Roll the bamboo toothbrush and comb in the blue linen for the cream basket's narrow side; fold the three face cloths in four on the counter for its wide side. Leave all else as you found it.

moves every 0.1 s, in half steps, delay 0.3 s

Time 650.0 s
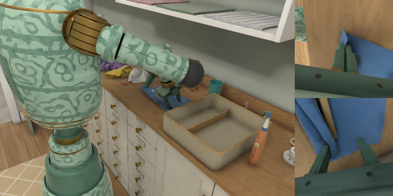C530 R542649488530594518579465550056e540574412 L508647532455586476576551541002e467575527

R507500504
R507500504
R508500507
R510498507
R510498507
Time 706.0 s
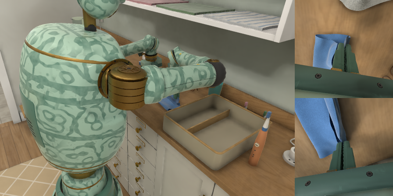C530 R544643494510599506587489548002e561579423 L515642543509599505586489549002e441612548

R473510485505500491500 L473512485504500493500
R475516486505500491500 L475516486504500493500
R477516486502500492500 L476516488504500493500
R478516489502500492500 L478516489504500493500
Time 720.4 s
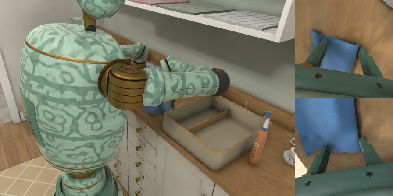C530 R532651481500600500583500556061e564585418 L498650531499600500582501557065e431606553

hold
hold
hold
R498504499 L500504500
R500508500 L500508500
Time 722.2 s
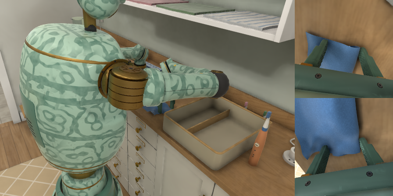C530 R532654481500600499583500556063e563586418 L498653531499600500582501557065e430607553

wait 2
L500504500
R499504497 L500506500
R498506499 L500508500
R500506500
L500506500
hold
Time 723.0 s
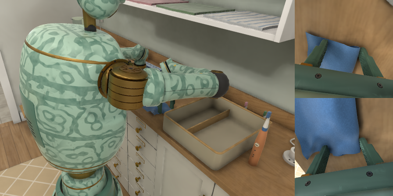C530 R532654481500600500583500556063e563586418 L498653531499600500582501557065e430607553

hold
R500506500500500500497 L500506500501500498497
hold
R498506499500500500497 L500506500501500498497
hold
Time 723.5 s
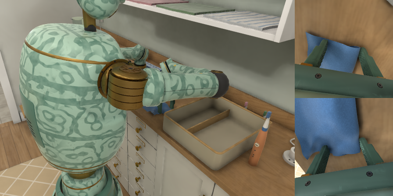C530 R532654481500600499583500556063e563586418 L498653531499600500582501557065e431607553

R500506500500500500497 L500506500500500500497
hold
hold
hold
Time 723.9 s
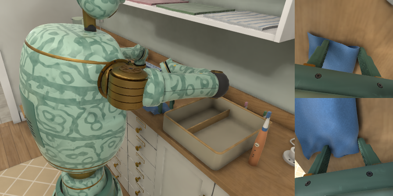C530 R532654481500600500583500556055e563586418 L498653530499600499583501556056e430607553

R501506498500500500497 L500506500501500498497
hold
R500506500500500500497 L500506500500500500497
hold
hold
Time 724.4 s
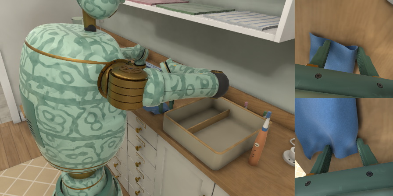C530 R532654481500600500583500556052e563586418 L498653530499600499583501556053e430607553

hold
R498506499500500500497 L500504500501500498497
hold
R499506497500500500497 L500506500500500500497
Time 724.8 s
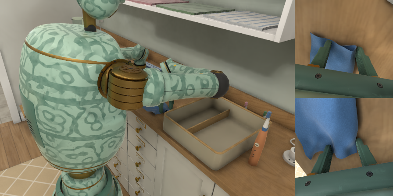C530 R532654481500600500583500556049e564586418 L498653530499600499583502556050e430607553

hold
R500506500
hold
hold
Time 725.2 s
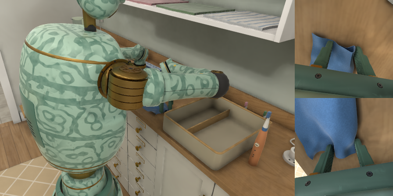C530 R532654481500600500583500556043e564586418 L498653530499600499583501556045e430607553

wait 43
R500506500500500500497 L500508500501500498497
L500506500
R500506500500500500497 L500506500502500501497
hold
L500506500501500498497
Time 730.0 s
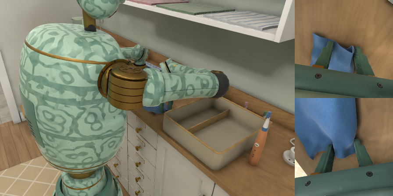C530 R532654481500600500583500556040e564586418 L498653530499600499583501556042e430607553

hold
hold
hold
R501506498500500500497 L499506502500500500497
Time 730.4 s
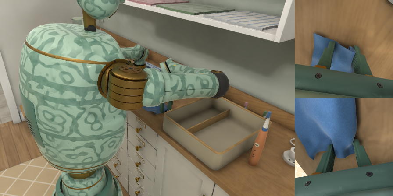C530 R532654481500600500583500556038e564586418 L498653530499600500583501556036e430607553

hold
R498506499500500500497 L500506500500500500497
L500506500
hold
hold
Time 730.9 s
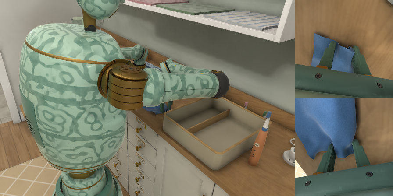C530 R532654481500600500583500556032e564586417 L498653530499600499583501556030e430607553

hold
hold
hold
hold
hold
hold
hold
hold
hold
hold
hold
hold
hold
hold
hold
hold
hold
hold
hold
hold
L500504500
hold
L500506500
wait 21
R500506500500500500497 L500506500500500500497
hold
L500506500501500498497
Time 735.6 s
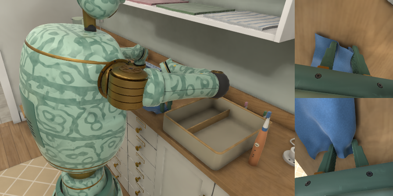C530 R532654481500600500583500556032e564586418 L498653530499600499583501556030e430607553

R498506499498500499497
hold
R500506500500500500497
hold
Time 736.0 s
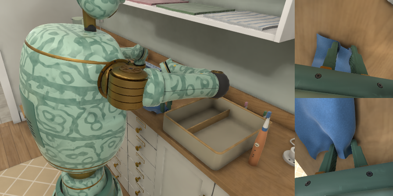C530 R532654481500600500583500556026e563586418 L498653530499600500583501556025e430607553

hold
R501506498500500500497 L500506500500500500497
hold
R498508499500500500497 L500506500500500500497
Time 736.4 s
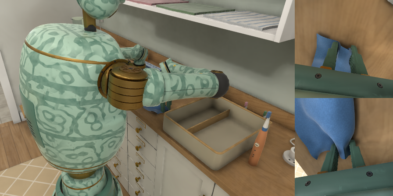C530 R532654481500600500583500556024e564586418 L498653530499600500583501556025e430607553

R498506499
hold
hold
R501506498498500499497 L500504500500500500497
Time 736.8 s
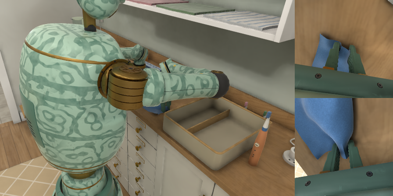C530 R532654481500600500583500556018e564586418 L497653530499600499583501556019e430607553

hold
R500506500500500500497 L500506500500500500497
hold
L500506500500500500497
hold
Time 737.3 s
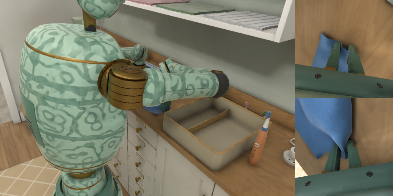C530 R532654481500600500583500556016e564586418 L497653530499600499583501556017e430607553

R500508500500500500497 L500506500501500498497
hold
R499506497500500500497 L500506500502500501497
hold
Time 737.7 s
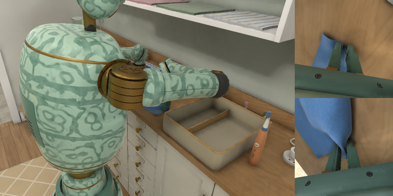C530 R532654481500600500583500556013e564586418 L497653530499600499583501556012e430607553

R500502500500500500497 L500502500500500500504
hold
hold
hold
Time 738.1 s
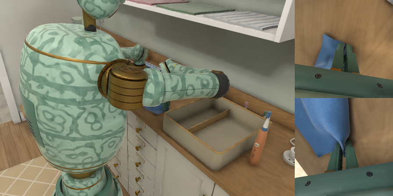C530 R531654481500600500583500556006e564586417 L497653530499600500583501556004e430607553

hold
R500504500500500500507 L500504500500500500497
hold
hold
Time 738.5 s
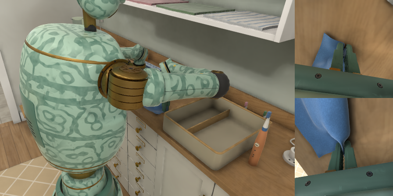C530 R531654481500600500583500556005e564586417 L498653530499600500583501556006e430607553

hold
hold
L500504500500500500507
hold
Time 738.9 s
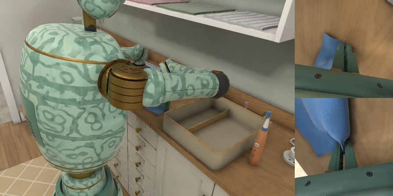C530 R531654481500600500582500557006e564586417 L498653530499600500583501556003e430607553

hold
hold
hold
hold
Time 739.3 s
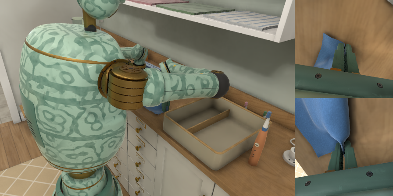C530 R531654481500600500582500557006e564586417 L498653530499600500583501556003e430607553

hold
hold
hold
hold
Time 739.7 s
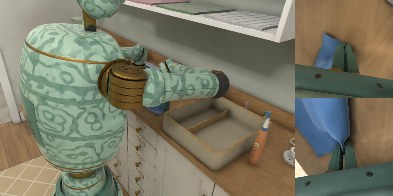C530 R531654481500600500582500557006e564586417 L498653530499600500583501556003e430607553

hold
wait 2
R500498500 L500500500
R502494501 L500494500
R502490501 L501490503
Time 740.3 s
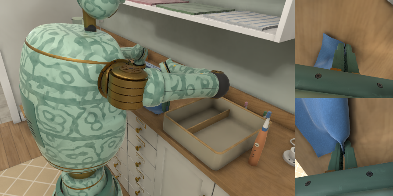C530 R531654481500600500583500557006e564586417 L498653530499600500583501556003e430607553

R502488501 L503488503
R502486501 L503486503
R501486503 L502486501
R501488503 L502488501501500498500
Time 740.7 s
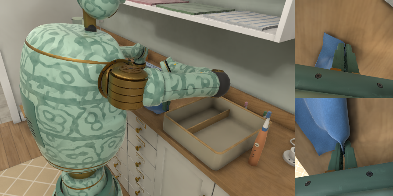C530 R532651481500600500583500556006e564585417 L498650531499600500583501556003e430606553

R502492501 L502492501
R500496500
hold
hold
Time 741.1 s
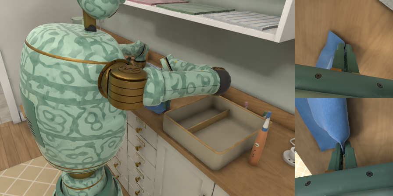C530 R532648482500600500583500556006e564583417 L499647531500600500583500556003e431604554

hold
hold
R504494501501500496500 L503494503503500497500
R507486504504500493500 L506486506504500493500
R509482505507500490500 L508480507507500490500
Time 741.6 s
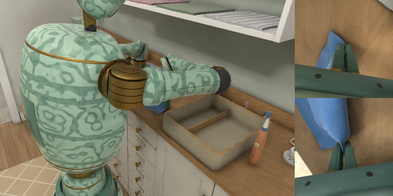C530 R532648482500600500583500556006e564583418 L499647531500600500583500556003e431604554

R511480506508500488500 L508480507508500488500
R512478508508500488500 L512478508508500488500
R513478511509500486500 L515480511511500487500
R517482512512500483500 L517482512512500483500
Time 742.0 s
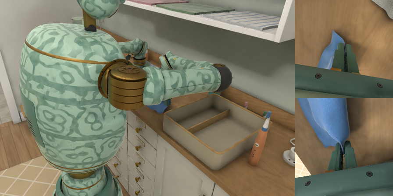C530 R534644483507600505582492556006e565579417 L501643532507600505582491556003e430603555

R519484512512500481500 L519484512512500481500
R521488513512500481500 L518488514512500481500
R520490515512500483500 L518492514512500483500
R518492514512500483500 L518494514512500483500
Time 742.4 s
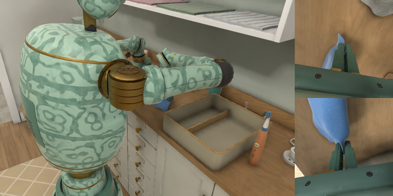C530 R538640486519597513580477555006e565575418 L504639535519597513580477555003e429603555

R517494512511500485500 L518494514511500485500
R515496511509500486500 L515496511511500487500
R515496511508500488500 L516496509508500488500e497512495
R514498509507500490500 L512498508507500490500
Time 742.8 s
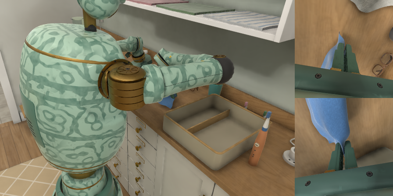C530 R542638489531593521576463553006e565573418 L509637538531593521577463552003e427604554

R511500506507500492500 L510500507505500491500
R505500504504500495500 L505502504504500495500
L501502503
hold
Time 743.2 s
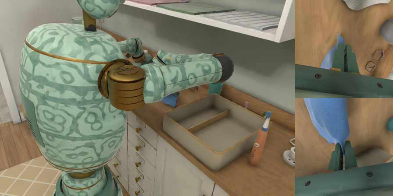C530 R545637491537589526573455551006e564572418 L511636540537589525574455550003e427607553

hold
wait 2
R497506497501500498500 L497506497501500496500
R494510494503502497500 L493510496502500494500
R492510493504500495500e496484505 L489510494504500495500
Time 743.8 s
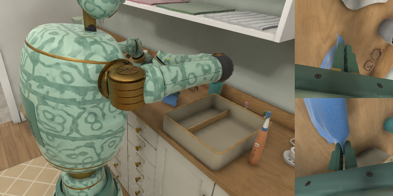C530 R546637491538588527573453550006e564572419 L512636540538588526573453550003e427607553

R490510493504500495500e496478507 L490510493504500495500
R488512492504500495500e495482509 L488514492504498495500
R486514491504500495500e495486509 L488516492504498495500
R485516489501500496500e493486510 L484516491
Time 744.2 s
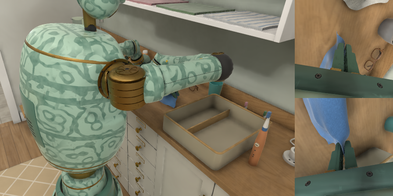C530 R544638490541587528571450549006e564570420 L510637539542586528571450548003e423609552

R483516486e493486510 L481516488
R482516486e493482510 L481518488
R482518486e492480512 L481520488
R480518485499500502500e493488510 L480518485499500502500
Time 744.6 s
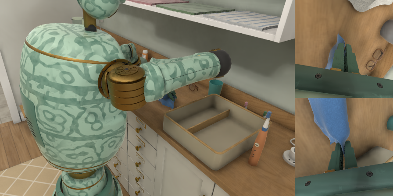C530 R541641488543585530570447548006e562569422 L507640537544585530570447548003e419610551

R480516485496500505500 L480516485496500505500
R480514485494500506500 L480514485495500509500
R482514486495500509500 L482514486495500509500
R483512488495500509500 L483512488496500507500
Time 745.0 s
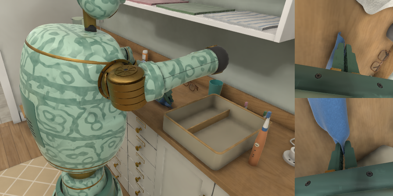C530 R537645485542586529571449549006e561567424 L503644534542586529571449549003e417611551

R485510489496500507500 L484510491496500507500
R486508491496500505500 L486508491496500507500
R488506492496500505500 L488508492496500505500
R494504494
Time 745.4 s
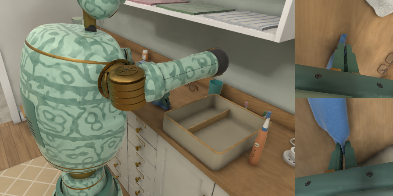C530 R533647482537589526574455550006e561569424 L500646532538589526573454550003e416611551

hold
hold
R500502500
hold
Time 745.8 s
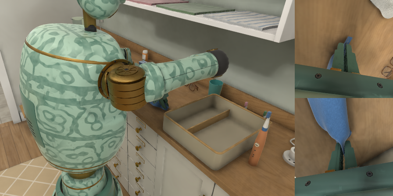C530 R532648481535591524575458551006e562570423 L498647530535591524575457551003e416610551

hold
R497504497497500503500 L497504497497500503500
R493506496496500507500 L493506496493500508500
R491508495494500511500 L491508495493500510500
R492510493492500512500 L492508493492500512500
R490510493489500515500 L490510493491500514500
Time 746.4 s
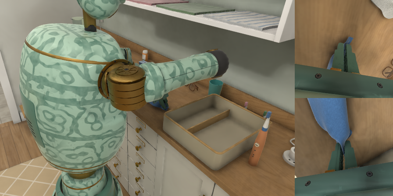C530 R531648481533592522576461552006e562570423 L497647530532592522576461552003e416610551

R488510492488500517500 L488512492489500515500
R488512492488500517500 L488512492488500519500
R489512490488500517500 L488510492488500519500
R489510490488500519500 L490510491488500517500
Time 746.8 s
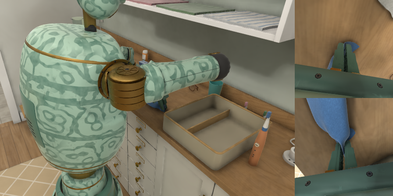C530 R529650479524596516579471554006e563572422 L495649529524596517579471554003e418609552

R490510493490500518500 L490510493488500517500
R491508495491500516500 L489510494489500515500
R491508495491500514500 L491508495491500514500
R492506493492500512500 L493508496493500510500
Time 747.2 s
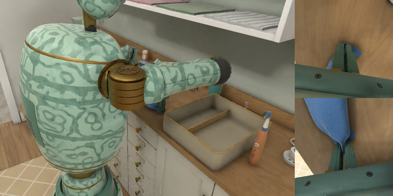C530 R526652477509599507582489556006e564576420 L493651527509599506582489556003e423608553

R496506494493500508500 L495508496493500508500
hold
L498504499
L498504499
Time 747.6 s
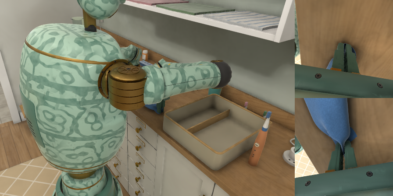C530 R525653476500600501583499556006e564578419 L491652526501600500582499557003e425607553

hold
R498502499500500500517 L498504499502500501514
hold
R500502500
hold
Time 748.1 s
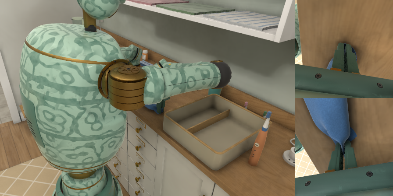C530 R525653476500600500583500557009e564578419 L491652526500600500582500557015e425607553

R500502500500500500525 L500502500500500500527
L500500500
R497500501500500500514 L500500500500500500518
R497500503 L501502498
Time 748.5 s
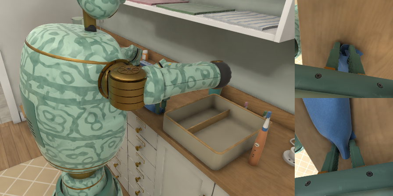C530 R525653476500600500582500557048e564578419 L491652526500600500582500557044e425607553

R499502504 L501502498
R499502502
hold
hold
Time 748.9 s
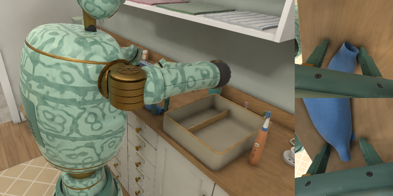C530 R525653477500600500583500556062e564578420 L491652525500600500582500557062e425607553

R498502499 L500502500
R497504501 L504502501
L506504502
R497504501 L506504500
R497506501 L506504500
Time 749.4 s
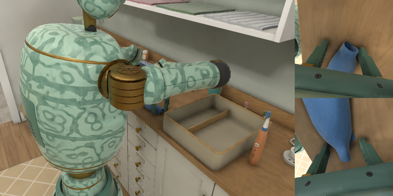C530 R525653477500600500582500557062e564578420 L491652526500600500582500557062e425607553

L504506499
R500506500 L503508499
R500506500 L501508498
hold
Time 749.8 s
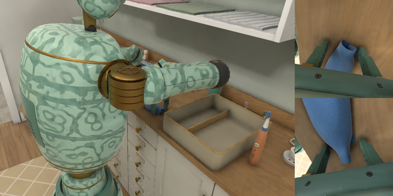C530 R524653478500600500582500557062e563579420 L493652526500600500582500557062e427607553

L498506499
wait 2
R500504500500500500497 L498504499499500502497
hold
R500504500500500500497 L500504500499500502497
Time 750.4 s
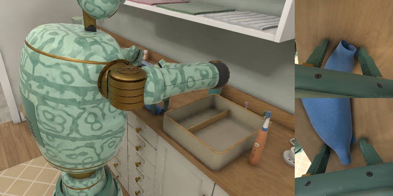C530 R524654478500600500582500557062e563579420 L493653526501600501582499557062e427608553

L500504500500500500497
R500504500500500500497 L498504499498500499497
L498504499498500499497
hold
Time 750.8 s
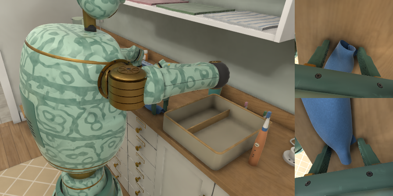C530 R524654478500600500582500557056e563579420 L493653526500600501582499557056e427608553

hold
R500504500501500498497 L498504499499500502497
hold
R500504500500500500497 L500504500500500500497
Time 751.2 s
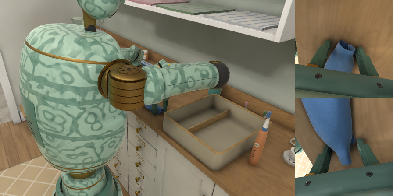C530 R524654478500600500582500557053e563579420 L493653526501600500582499557053e426608553

hold
R500504500500500500497 L500504500500500500497
hold
hold
